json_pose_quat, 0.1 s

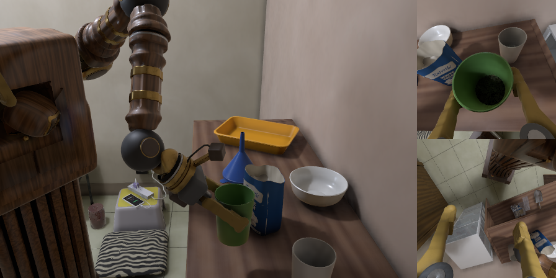R 295 -142 379, 0 0 -100, 0 100 0, 100. L 561 154 146, 54 53 -65, 72 -70 3, 75. Camera 843 -301 539, -54 73 -42, 80 60 0
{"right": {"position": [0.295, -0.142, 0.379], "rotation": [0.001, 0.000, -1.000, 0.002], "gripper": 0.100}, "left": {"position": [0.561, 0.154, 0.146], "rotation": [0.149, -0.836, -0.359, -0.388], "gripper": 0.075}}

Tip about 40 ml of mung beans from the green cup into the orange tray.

{"right": {"position": [0.295, -0.142, 0.380], "rotation": [0.000, 0.000, -1.000, 0.002]}, "left": {"position": [0.549, 0.183, 0.214], "rotation": [0.115, -0.821, -0.413, -0.377], "gripper": 0.070}}
